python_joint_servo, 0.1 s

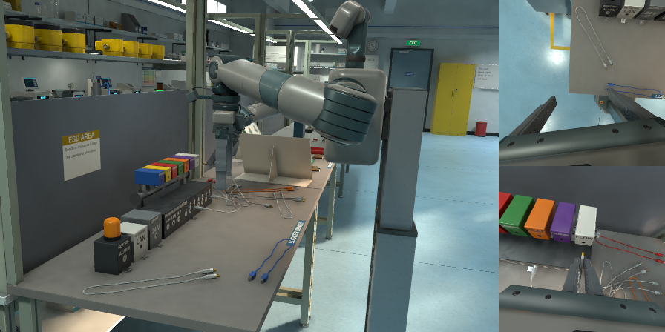R joints 81 62 -97 116 46 -62 69, 658 -349 1003, 57 -1 -82, -2 -100 0, 13. L joints 96 97 -81 133 -80 102 -132, 333 499 1148, 0 0 -100, 20 -98 0, 128. Torso joints 816. Base. Camera 20 1524 1405, 23 -95 -21, -97 -24 4
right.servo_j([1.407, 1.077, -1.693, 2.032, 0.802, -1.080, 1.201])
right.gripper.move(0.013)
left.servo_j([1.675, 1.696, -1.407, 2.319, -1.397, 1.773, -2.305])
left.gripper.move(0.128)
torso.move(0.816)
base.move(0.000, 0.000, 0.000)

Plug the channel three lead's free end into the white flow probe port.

right.servo_j([1.408, 1.069, -1.692, 2.017, 0.807, -1.077, 1.194])
right.gripper.move(0.000)
left.servo_j([1.674, 1.696, -1.408, 2.318, -1.397, 1.773, -2.305])
base.move(0.000, 0.000, 0.001)
